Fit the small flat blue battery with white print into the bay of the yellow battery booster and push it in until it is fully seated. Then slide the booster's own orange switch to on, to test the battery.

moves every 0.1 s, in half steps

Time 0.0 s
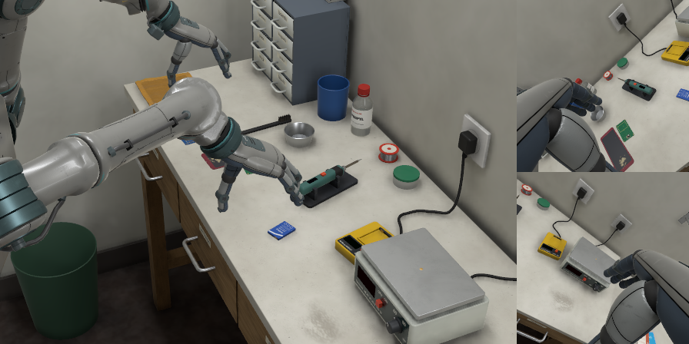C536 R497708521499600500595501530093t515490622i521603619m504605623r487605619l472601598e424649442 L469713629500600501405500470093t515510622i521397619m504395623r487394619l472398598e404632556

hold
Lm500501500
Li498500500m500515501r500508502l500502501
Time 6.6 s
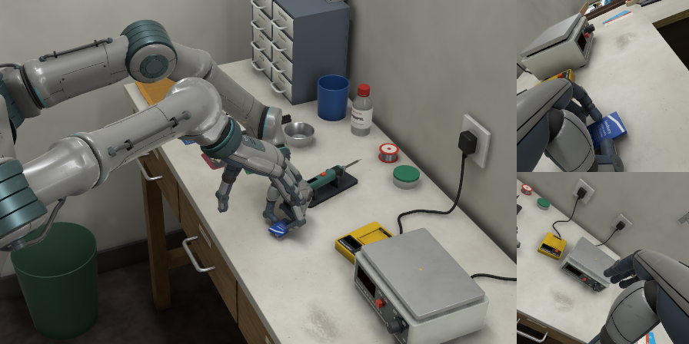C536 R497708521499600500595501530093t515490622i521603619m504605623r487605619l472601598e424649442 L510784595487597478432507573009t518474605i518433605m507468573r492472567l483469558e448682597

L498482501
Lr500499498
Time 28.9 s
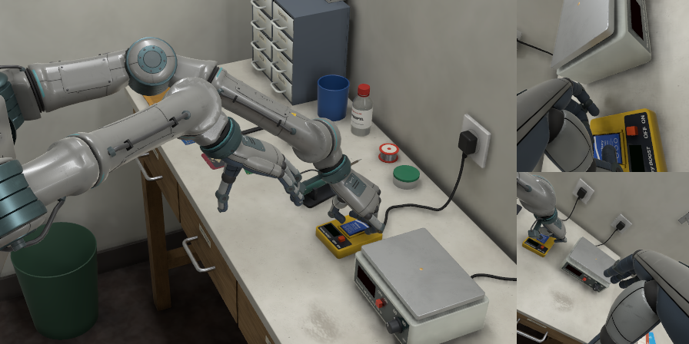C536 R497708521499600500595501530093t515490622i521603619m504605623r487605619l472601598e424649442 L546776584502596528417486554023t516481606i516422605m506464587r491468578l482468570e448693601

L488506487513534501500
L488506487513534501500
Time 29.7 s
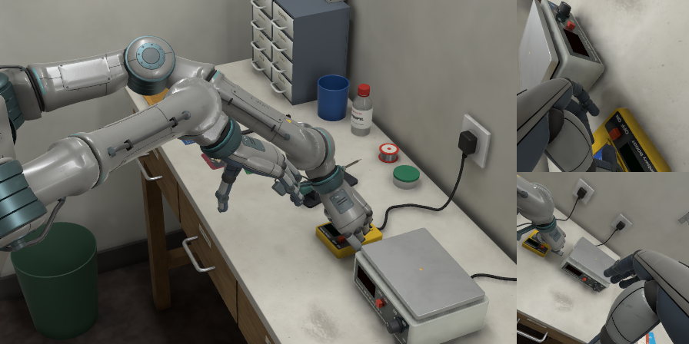C536 R497708521499600500595501530093t515490622i521603619m504605623r487605619l472601598e424649442 L542779580520590539448476582023t516481606i516422605m506464587r491468578l482468570e447694604

hold
hold
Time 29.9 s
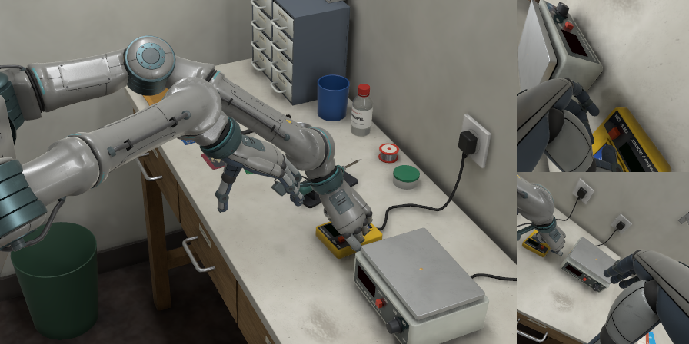C536 R497708521499600500595501530093t515490622i521603619m504605623r487605619l472601598e424649442 L542779580520590540448475582023t516481606i516422605m506464587r491468578l482468570e447694604

L499512498
L498522497
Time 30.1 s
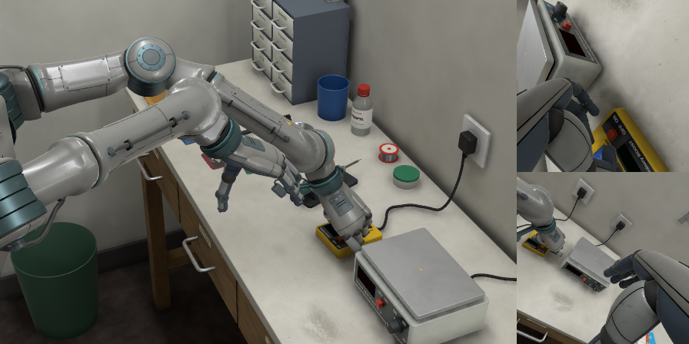C536 R497708521499600500595501530093t515490622i521603619m504605623r487605619l472601598e424649442 L542781580520590540448475582023t516481606i516422605m506464587r491468578l482468570e447694603

L499520498499502498500
L500512500
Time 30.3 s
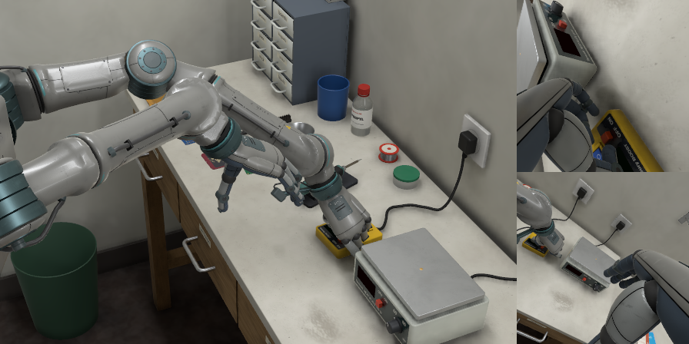C536 R497708521499600500595501530093t515490622i521603619m504605623r487605619l472601598e424649442 L542783580521590539449476582023t516481606i516422605m506464587r491468578l482468570e447696603

L501508502500500500500
Le500510503
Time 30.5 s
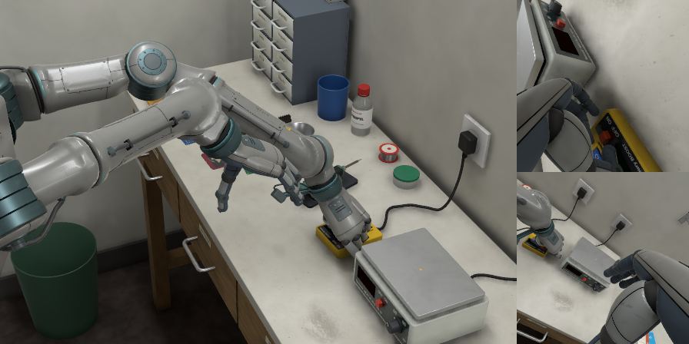C536 R497708521499600500595501530093t515490622i521603619m504605623r487605619l472601598e424649442 L542783580520590539449476582023t516481606i516422605m506464587r491468578l482468570e447696603

hold
Lt501501500
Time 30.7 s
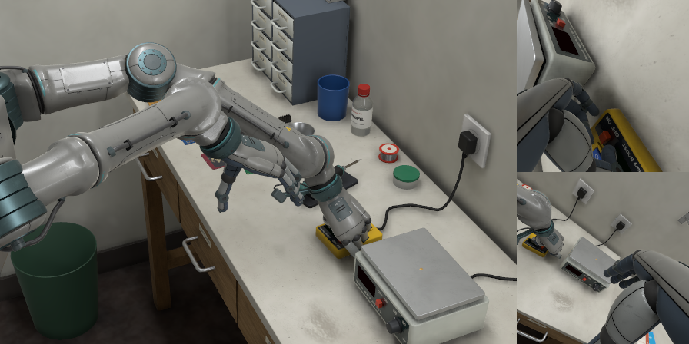C536 R497708521499600500595501530093t515490622i521603619m504605623r487605619l472601598e424649442 L542783580520590539449476582023t516481606i516422605m506464587r491468578l482468570e447697604

Lt502495498i501506500
Lt502489498i502512500
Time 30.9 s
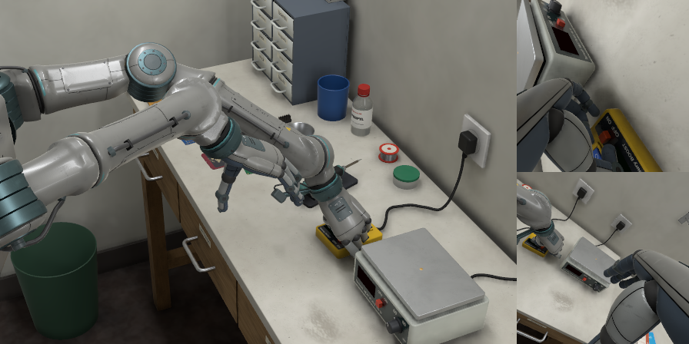C536 R497708521499600500595501530093t515490622i521603619m504605623r487605619l472601598e424649442 L542783580520590539449476582019t517479605i517426605m506464587r491468578l482468570e447697604

L500500497t501489498i501512499
L501500494t500490499i500505499
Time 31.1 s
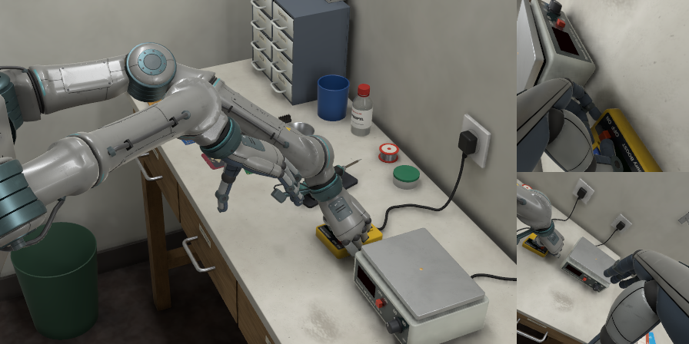C536 R497708521499600500595501530093t515490622i521603619m504605623r487605619l472601598e424649442 L542783580520590539449476582012t517475605i517431606m506464587r491468578l482468570e447697604

Lt500499499i500504498m500500499
L502502496t501491496i502512493m500501496r500501496l501500498
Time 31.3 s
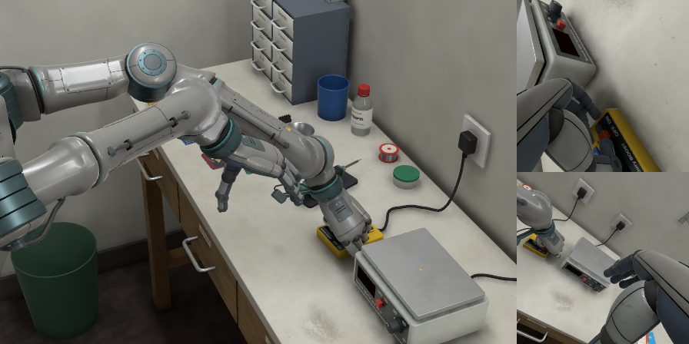C536 R497708521499600500595501530093t515490622i521603619m504605623r487605619l472601598e424649442 L542783579520590539449476582012t516474605i517431605m506464586r491468578l482468570e447697603

Lt502484493i504521488m500502496l501501496
L502500499t503480492i504520488m500502496r500501496l502501496
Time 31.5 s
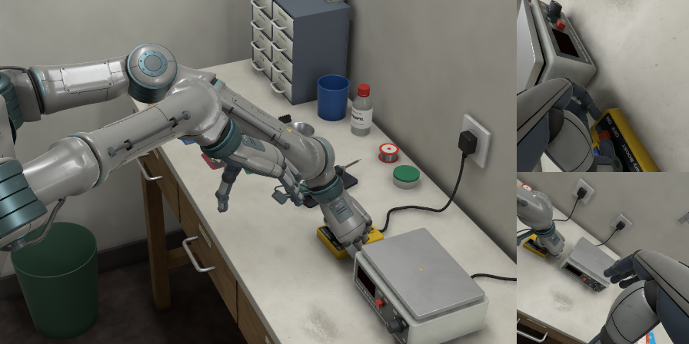C536 R497708521499600500595501530093t515490622i521603619m504605623r487605619l472601598e424649442 L542783579520590539449476582009t517474604i521435604m506465583r491469575l482468567e447697603

Lt503479491i503521488m500502496r500501496l502501496
Lt503479491i500519489m500502496r500501496l502500496
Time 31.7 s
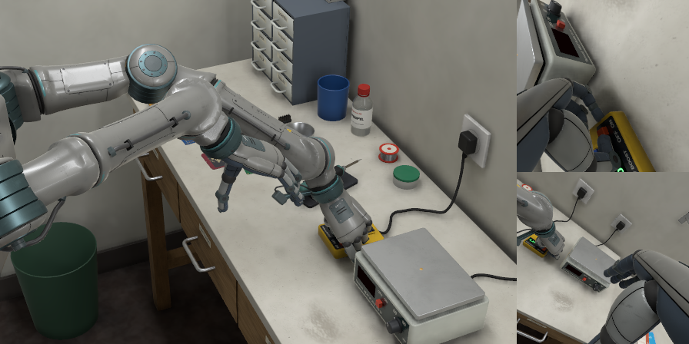C536 R497708521499600500595501530093t515490622i521603619m504605623r487605619l472601598e424649442 L542783579520590539449476582003t517469602i521437603m507466581r492470574l483469564e447698603

Lm500501496r500501496l501501496
Lt503482493i502519489m500501496r500501496l501501496
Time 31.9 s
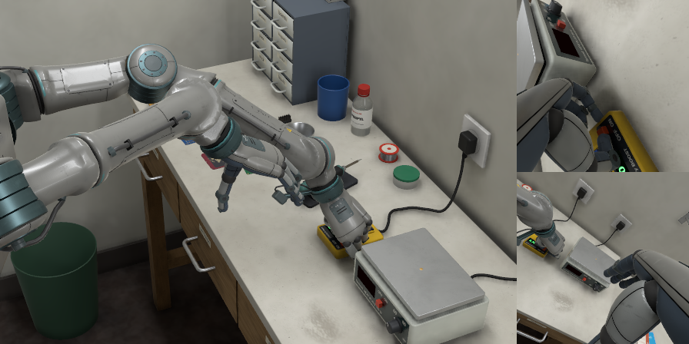C536 R497708521499600500595501530093t515490622i521603619m504605623r487605619l472601598e424649442 L542783579520590539449476582002t517468603i520436604m507467578r492470571l484469562e447698603

Li502520487m500501496r500501496l500500497
Lt504484493i503519488m500501496r500501496l500500498
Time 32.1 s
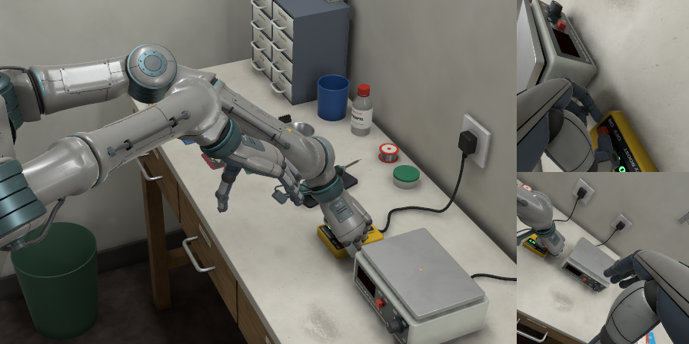C536 R497708521499600500595501530093t515490622i521603619m504605623r487605619l472601598e424649442 L542783579520590539449476582001t517468603i520436605m507468576r492471569l484470559e447698603

L507500500t503486493i502517489m500501496r500501496l500500498
L514500499t503487494i502516490m500500496r500500496l500500498
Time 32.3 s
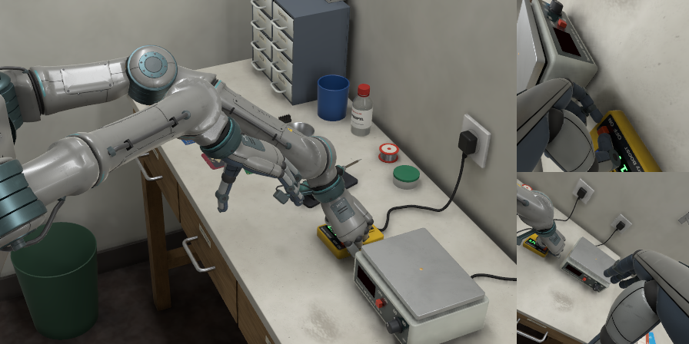C536 R497708521499600500595501530093t515490622i521603619m504605623r487605619l472601598e424649442 L543783579520590539449476582001t518468603i520436605m507468573r492472567l483470558e448698602

L519500499t502489495i502515491r500500496
L518502497m500500497l500499499
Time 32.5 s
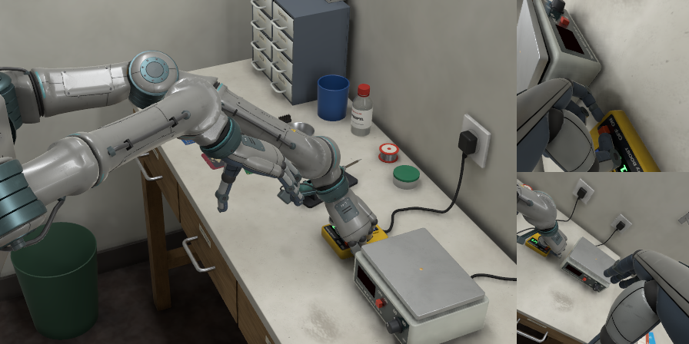C536 R497708521499600500595501530093t515490622i521603619m504605623r487605619l472601598e424649442 L545783579520590539449476582001t518468603i518436605m507468572r492472566l483470557e448700600

Lt502490496i500514492m500500498r500500497
Lt502491497i503513493
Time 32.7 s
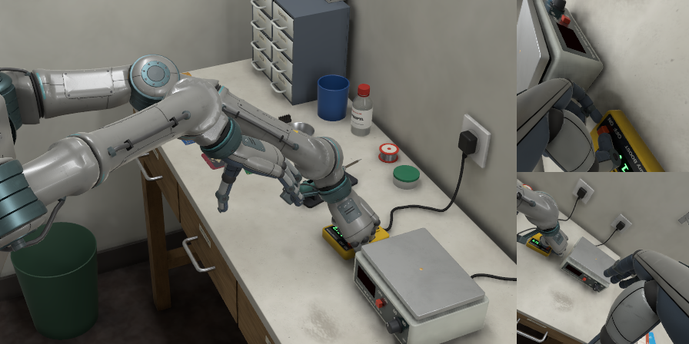C536 R497708521499600500595501530093t515490622i521603619m504605623r487605619l472601598e424649442 L546783578520590539449476582001t518468603i518436605m507468570r492472565l483469556e449701599

hold
Lt501492497
L501502502t501494499i501510495
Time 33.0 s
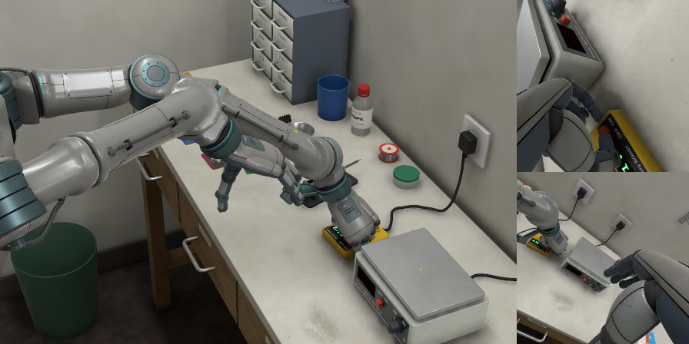C536 R497708521499600500595501530093t515490622i521603619m504605623r487605619l472601598e424649442 L546783578520590539449476582002t518468603i519436605m507468570r492472564l483469556e449701599

L501500502t500498499i500504498r500500499
L500498500t500501500i500499500r500500501
L501496502t500503500i500497500r500500501
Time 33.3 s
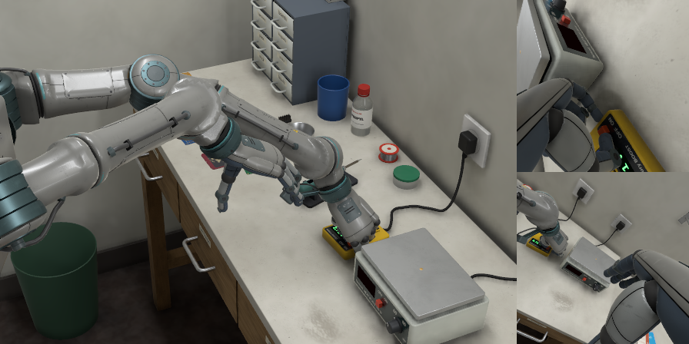C536 R497708521499600500595501530093t515490622i521603619m504605623r487605619l472601598e424649442 L546783578520590539449476582003t518469603i519434606m507468570r492472564l483469556e449701599

L501488502t499505500i500496500r500500499
L500474500t496517505i497484502m500499508r500499504l499499504
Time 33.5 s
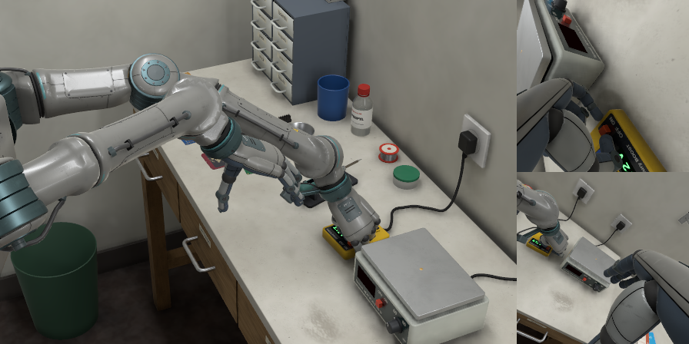C536 R497708521499600500595501530093t515490622i521603619m504605623r487605619l472601598e424649442 L546782579520590539449476582007t518472603i519432606m507468570r492472565l483469556e449700599

L496462498t497518513i496478513m500499511r500499506l499500506
L488448497t499519516i497482515m500498511l500500510
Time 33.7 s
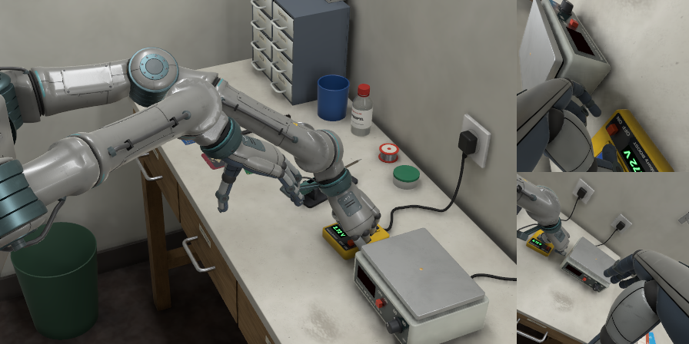C536 R497708521499600500595501530093t515490622i521603619m504605623r487605619l472601598e424649442 L546778578520590539449476582026t516484610i517419611m507467577r492471568l482468560e448697600

L479434498t500511511m500497509r499498508l500499507
L465432496r499499503l500499505
